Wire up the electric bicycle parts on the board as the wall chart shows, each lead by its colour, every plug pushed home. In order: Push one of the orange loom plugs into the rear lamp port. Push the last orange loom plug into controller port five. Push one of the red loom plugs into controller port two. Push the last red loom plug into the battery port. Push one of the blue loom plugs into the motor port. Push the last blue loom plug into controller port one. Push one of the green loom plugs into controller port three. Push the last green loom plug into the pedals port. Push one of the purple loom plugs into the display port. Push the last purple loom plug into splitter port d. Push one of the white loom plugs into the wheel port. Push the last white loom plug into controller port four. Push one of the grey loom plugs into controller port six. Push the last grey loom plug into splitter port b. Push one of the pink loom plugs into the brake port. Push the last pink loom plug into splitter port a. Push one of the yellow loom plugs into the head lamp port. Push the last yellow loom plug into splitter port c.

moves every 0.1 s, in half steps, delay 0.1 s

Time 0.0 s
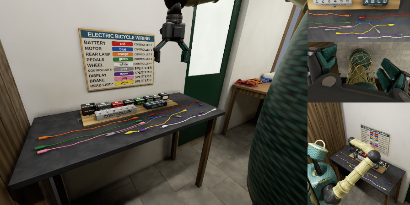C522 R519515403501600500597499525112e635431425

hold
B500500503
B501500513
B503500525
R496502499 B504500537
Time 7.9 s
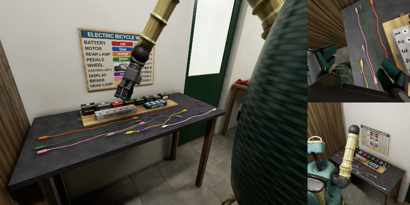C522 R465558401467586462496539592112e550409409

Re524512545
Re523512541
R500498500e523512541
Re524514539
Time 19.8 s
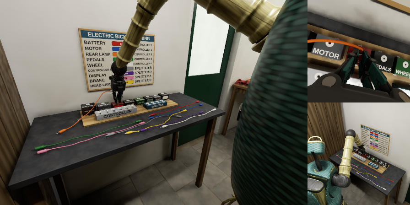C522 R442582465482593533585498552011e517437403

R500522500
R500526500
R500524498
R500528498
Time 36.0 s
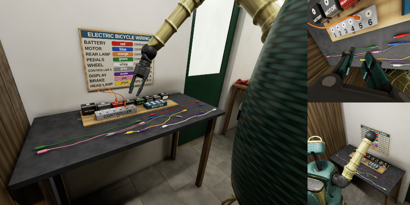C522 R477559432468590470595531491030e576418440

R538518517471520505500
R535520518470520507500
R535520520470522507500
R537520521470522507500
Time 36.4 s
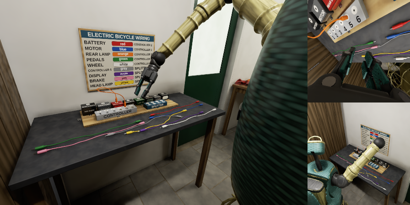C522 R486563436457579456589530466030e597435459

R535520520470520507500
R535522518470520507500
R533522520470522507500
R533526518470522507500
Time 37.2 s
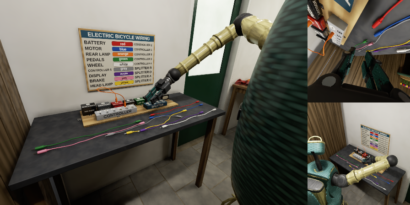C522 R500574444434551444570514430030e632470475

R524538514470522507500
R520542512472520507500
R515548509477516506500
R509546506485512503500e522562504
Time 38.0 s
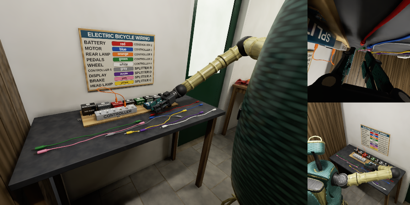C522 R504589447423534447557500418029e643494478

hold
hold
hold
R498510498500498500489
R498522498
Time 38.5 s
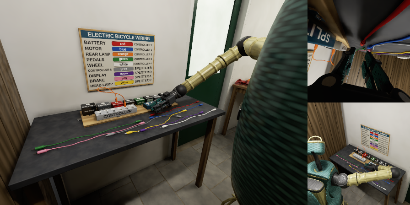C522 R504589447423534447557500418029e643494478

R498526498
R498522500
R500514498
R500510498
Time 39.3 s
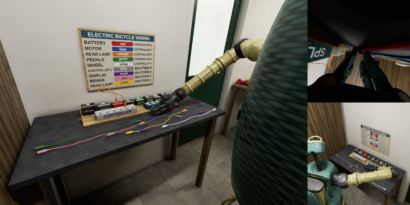C522 R504595447423534446558500418019e640497479

hold
hold
hold
hold
R498484498
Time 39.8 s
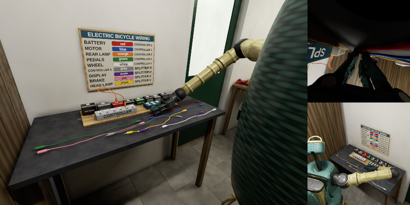C522 R504595447423534446558500418011e640497479

R496466497504498501500
R486444489513492498500
R469432478519486495500
R453440467525480494500
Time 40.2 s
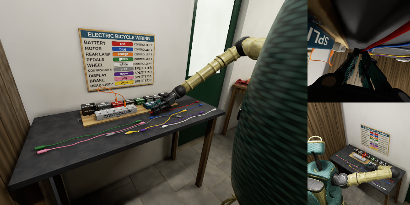C522 R502587446425538445560504420011e638488478

R444456460530478493500
R439472457532478493500
R439480455532478493500
R437486452532478493500
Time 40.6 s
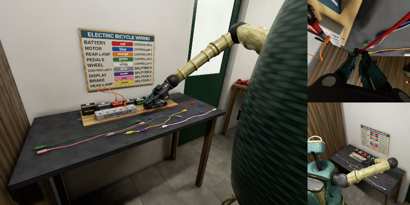C522 R492579439435551444571515431011e623474477

R437488452532478493500
R437490452532478493500
R437492452532480493500
R438494450532480493500
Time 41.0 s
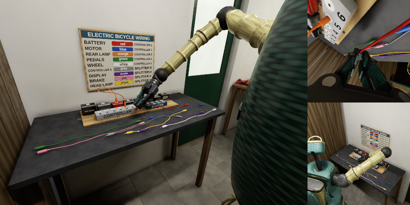C522 R479577429447566447582526449011e598457471

R440494451532478493500
R440494449534478494500
R438494448534478494500e379430401
R438494448532478493500e381438392
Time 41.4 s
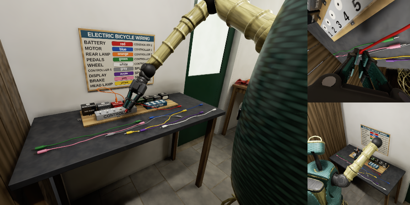C522 R466576419458580457590531470011e571440455

R440494451532480493500e387442382
R442496449532480493500e391448373
R440498449532478493500e396458366
R440498451532478493500e403468361
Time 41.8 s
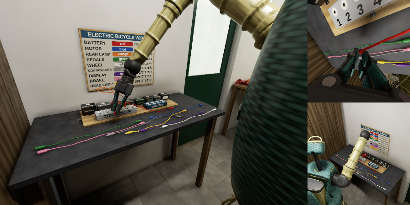C522 R453575409468590471595531492011e546428431

R444500460532478493500e413476361
R477502494534480494500e441478386
R511502528533480496500e468478415
R526504549531478495500e480482431
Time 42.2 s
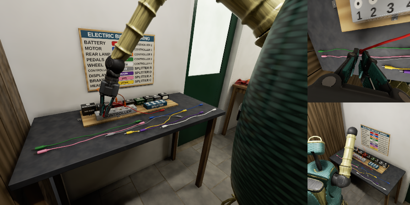C522 R443575402476597489596525515011e529423403

R521506554532478493500
R504508556532478491500
R488508555532478493500
R476508555534478494500
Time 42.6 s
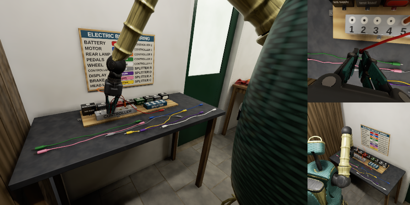C522 R446576415481598510592514538011e522422386

R468508555532480493500
R464508553525484496500
R464506553519490497500e475530493
R474502544e487522516
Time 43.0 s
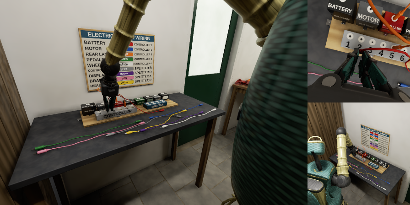C522 R440577425483595525586503550011e515427377

R484502532
R491500515
hold
hold
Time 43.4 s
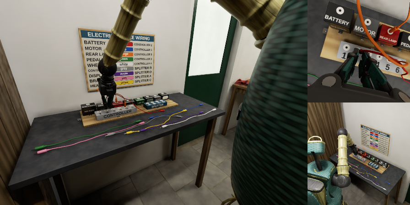C522 R436578432483594529585500552011e513430381

R502500500500498500500
hold
hold
hold
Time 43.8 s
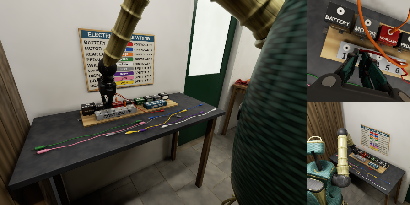C522 R436578432482594528585500553011e513430381

R500500498
R498504498502502498500
R494506497
R494506497502500498500
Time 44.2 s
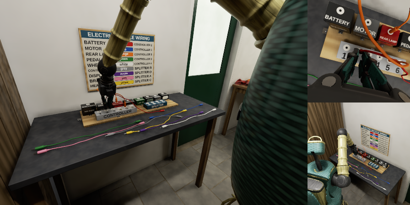C522 R436578432483594529585499552011e512430380

R496506497502500498500
R500508500
R500510500
R500512500
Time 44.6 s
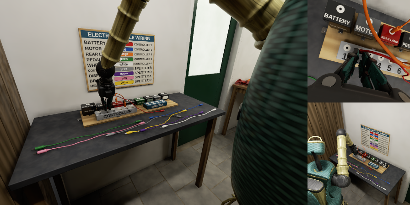C522 R435580432484594530585498552011e511432378

R500512500
R500512500
R500516500e498508512
R500518500e499510518
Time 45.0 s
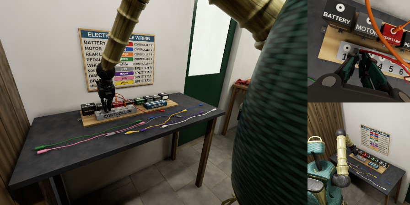C522 R435581431484594531585498552011e509433377

R500522500e497512518
R500524502e495514515
R500524500e494514513
R502526500
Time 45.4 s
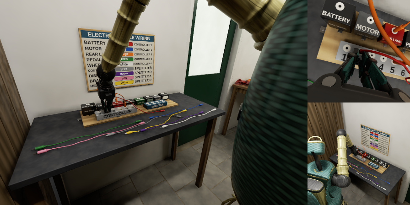C522 R435583432483593532585498552011e509434378

R502530500
R500502502498500498500
R500502500
hold
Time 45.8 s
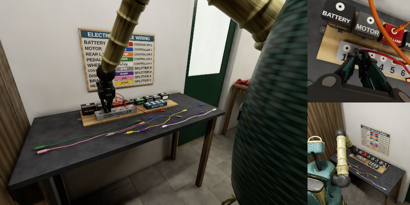C522 R435583432483593532585497552011e509434377

hold
hold
hold
R502500500496500497500
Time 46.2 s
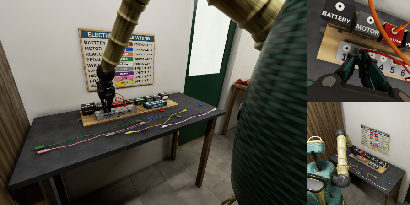C522 R435583432483593532585498552011e509434378

R502498500
hold
hold
R502498498500500500510
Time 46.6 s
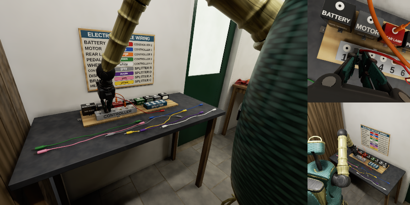C522 R435583432484594530585498552011e510434380

hold
hold
hold
R501492496
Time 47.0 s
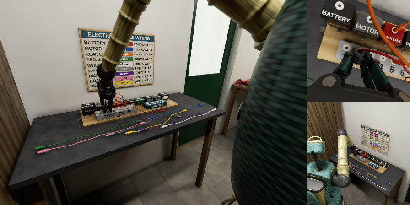C522 R435583432484594530585498552021e510434380

R503478492
R509452485500498498500
R514426476499496494500
R517414471496492487500
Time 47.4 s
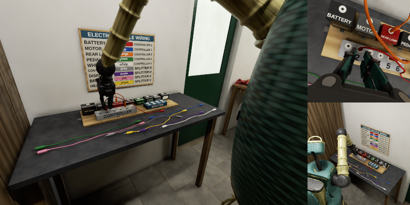C522 R436576429484594530585497553021e513430379

R520416467494484479500
R525432464491478470500
R530450455490478468500e534476535
R542470457490478468500
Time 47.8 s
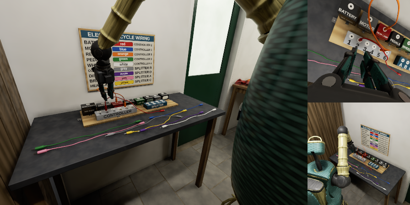C522 R441560422497597524576486563021e523419381

R556488471490478468500
R566504493490478468500
R568512518489478470500
R569516535489478470508
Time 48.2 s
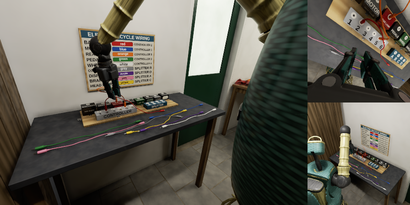C522 R453557417516597518561476576021e527416388

R566514542490478468500
R565514544491478468500e503524551
R563516546491478468500e501526549
R563516546491478468500e499526542
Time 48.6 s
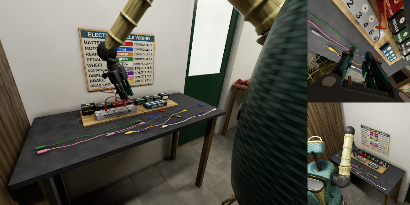C522 R467560426534593515541470586029e529420399

R561516545491478468500
R559514545491478468500
R559514545491478468500
R561516545491478470500
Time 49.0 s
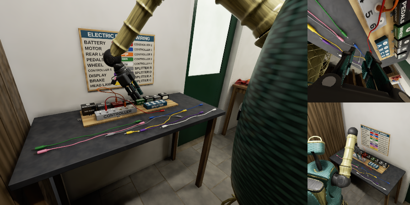C522 R480563436552584516520470593029e529425407

R561516543491478470500
R559518543491478468500e490530525
R557516543491478468500e488530522
R557518543491476468500e487530518
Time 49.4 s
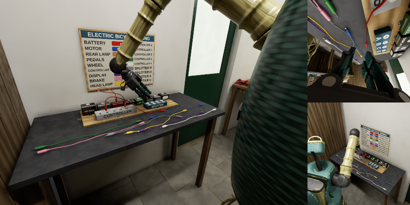C522 R493566445567572520498475597029e527430412

R557518543493476470500
R558522541493478470500
R554526540491478470500
R552536538491478468500
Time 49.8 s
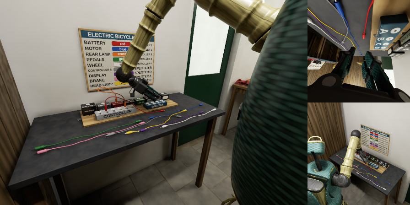C522 R506571454577557527478484596029e525437416

R547544535491478470500e471556513
R536552527493480472500e469562513
R523560518496484479500e468564509
R511556508496488487500
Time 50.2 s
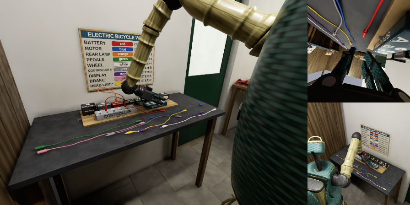C522 R515582461584541537461498592030e517452419

R502540502
R500522500500498498500
hold
R500502498
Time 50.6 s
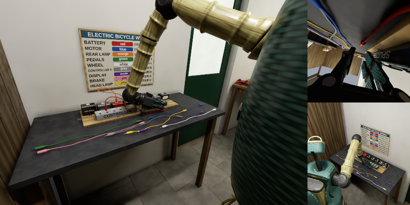C522 R515588462584538539458500591030e515457419

hold
hold
hold
R501510496500500502489
R503522492500498502500
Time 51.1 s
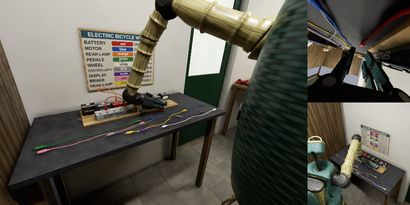C522 R515588462584539539458500591029e514457419

R503524494
R500522498
R500516500
R502512500
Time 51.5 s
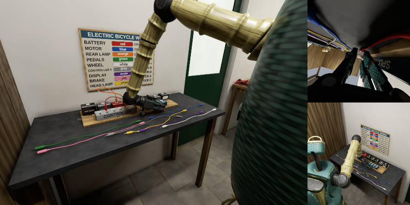C522 R516593461583539539457500590018e513460419

hold
hold
R500506500498500500491
R500506500498500500491
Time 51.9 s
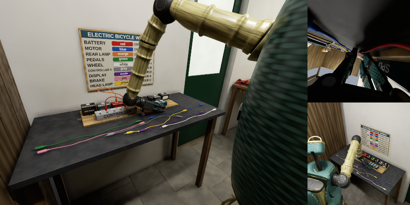C522 R516594461583539539457500590018e512461419

R500506500500500500491
R503504496500500502494
R502504498498500502494
R500504498498500500494
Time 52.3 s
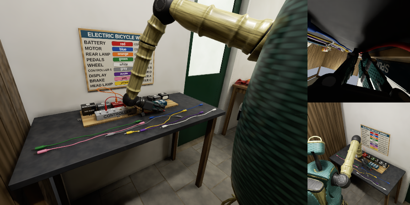C522 R516594461583539540457499590011e512462419

hold
hold
R502488498498502502500e512486510
R498468498499504504500e519466505
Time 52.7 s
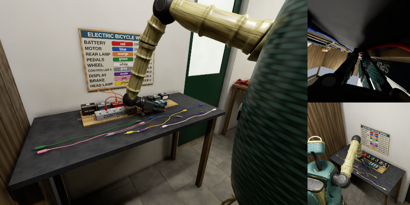C522 R516594461583539540457500590011e513461420

R488440490502508511500e527440497
R474426475505512519500e532426490
R460432464508518526500
R449448454509522528500
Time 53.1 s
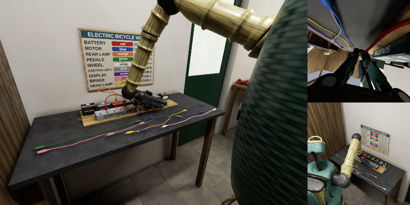C522 R513583458582545536462495592011e517450418

R444464449509524528500
R440474447509524530500e517462487
R441478445509522532500
R443482445507522532500
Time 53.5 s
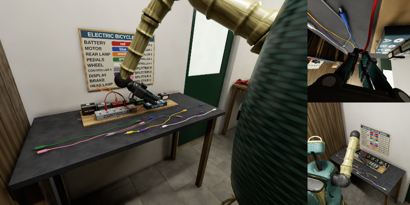C522 R501575448575560527480482596011e521440414

R441484445507524530500
R441486445509524530500
R439486444509522532500e512470480
R440486447509522532500e511472482
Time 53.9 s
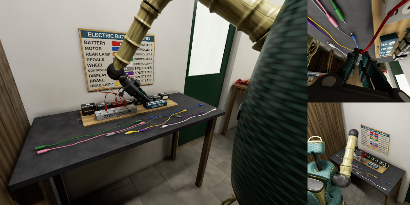C522 R489571436564574520501473596011e523433409

R438488448509522532500e506476477
R436494450509522532500
R434496450507522532500
R435496454507522532500
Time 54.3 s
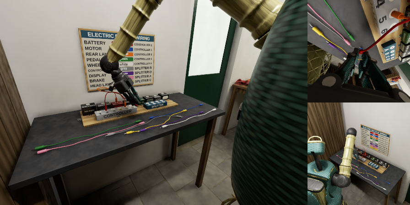C522 R476569425548586517523469592011e524428403

R434498458509522532500
R430500457509522532500
R430502457509522532500
R430504459509522532500e486494455
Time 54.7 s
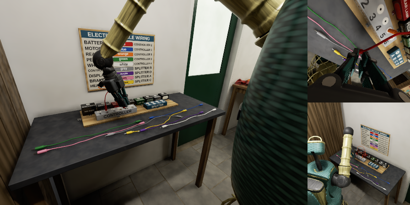C522 R461569416530594516544471585011e523424395

R430504461509522532500e484498452
R427504463509522532500
R426506471509522532500e479504447
R425506478509522532500e479510468
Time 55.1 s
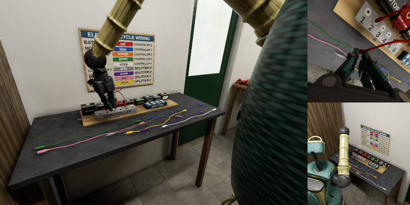C522 R446570407511598519563478574011e519424384

R423508497510522532500e482516489
R426510515510520532500e482522499
R432510539509520532500e482524501
R442510561509520530500e479524492
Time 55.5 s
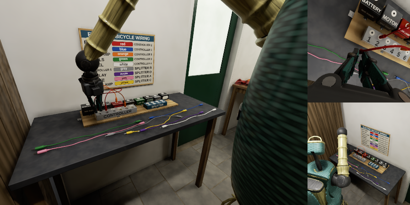C522 R430571406493596526578489562011e515427380

R443508581506516523500
R445508594506510513500
R446506600503504507500
R447504594
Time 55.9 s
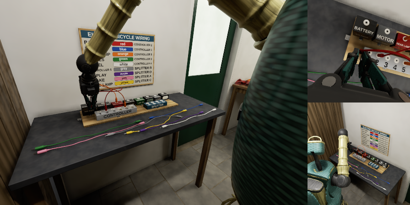C522 R417573422481593532585500552011e511434384

R455502581
R464500567
R475500548e494532533
R482500531e498522524
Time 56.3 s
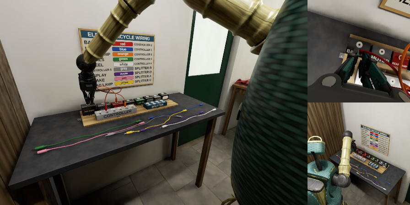C522 R407574439480593531586501552011e509444396

R493500517502500500500e498512512
hold
hold
hold
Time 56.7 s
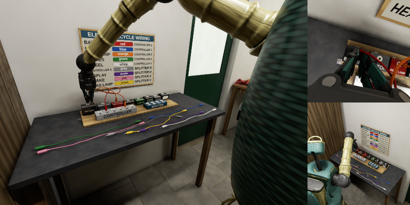C522 R405574443480593532586501552011e509447400

R500500500
hold
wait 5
R500500498
R497502495502500500500
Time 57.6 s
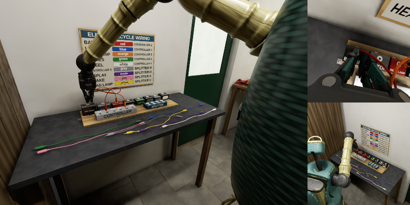C522 R405574443480592532586501552011e509447400

R495504495504500499500
R495506495504500499500
R497504493504500499500
R497504493504498501500
